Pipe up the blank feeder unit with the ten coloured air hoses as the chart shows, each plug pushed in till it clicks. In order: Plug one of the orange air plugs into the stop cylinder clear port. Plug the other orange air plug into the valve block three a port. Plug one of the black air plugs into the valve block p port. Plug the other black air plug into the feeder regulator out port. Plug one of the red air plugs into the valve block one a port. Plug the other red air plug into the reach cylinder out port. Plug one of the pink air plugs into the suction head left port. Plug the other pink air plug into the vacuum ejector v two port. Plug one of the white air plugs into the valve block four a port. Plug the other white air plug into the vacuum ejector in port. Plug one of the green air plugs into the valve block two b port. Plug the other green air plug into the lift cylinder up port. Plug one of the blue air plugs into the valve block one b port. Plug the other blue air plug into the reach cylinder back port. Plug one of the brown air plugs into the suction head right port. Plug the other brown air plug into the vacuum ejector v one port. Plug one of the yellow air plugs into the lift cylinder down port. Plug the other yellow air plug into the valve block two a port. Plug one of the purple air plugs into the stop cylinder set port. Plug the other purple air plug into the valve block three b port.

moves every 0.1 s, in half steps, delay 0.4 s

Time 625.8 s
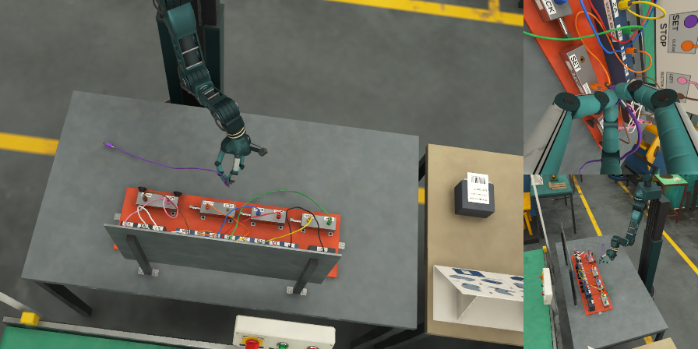C568 R491944423481566427429439464001t500500648i511507651m488507651e460928510

R501556482524498523500
R500544488524498515500
R498532495519500511500
R498518499512500507500
R499506502
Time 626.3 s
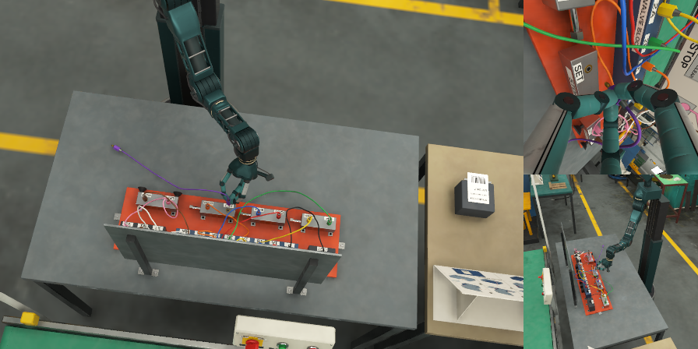C568 R493962412463569438452429448001t500500648i511507651m488507651e471919495

hold
hold
hold
hold
R500506496504502500500
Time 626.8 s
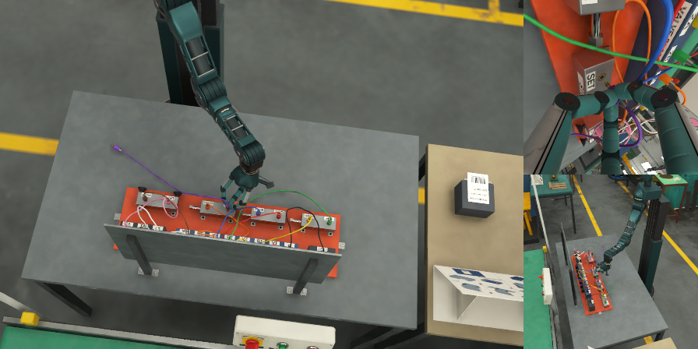C568 R492966412459573445457431442001t500500648i511507651m488507651e474915490

R501510494507504499500
R500510496504504500500
R498510499
R500508500
R500506500
R500504500
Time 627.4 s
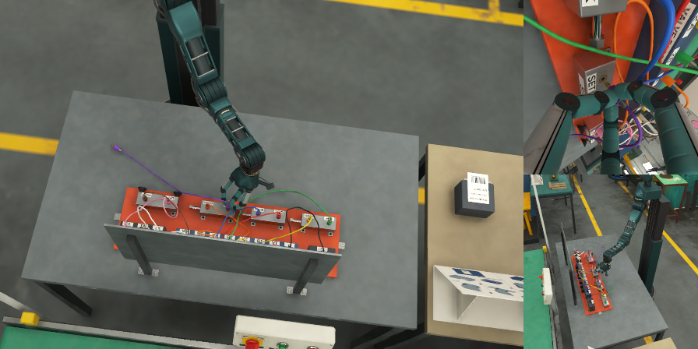C568 R493968411458574448456433440001t500500648i511507651m488507651e475913487

R500504500
R500504500
hold
hold
R498506499
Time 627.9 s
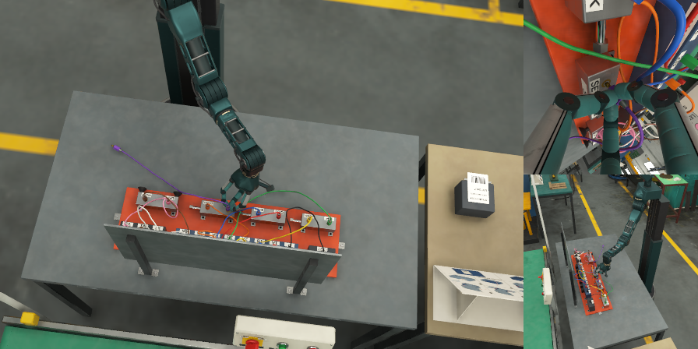C568 R492970411458574448455433440001t500500648i511507651m488507651e475913487

R498510499
R498512499
R499512497
R499510497
R498508499
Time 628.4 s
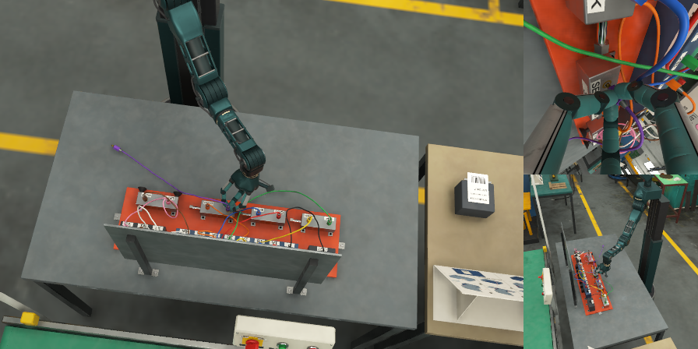C568 R492970411458574448455433441001t500500648i511507651m488507651e475913487

R498504499
R498500499
hold
hold
Rt500514490
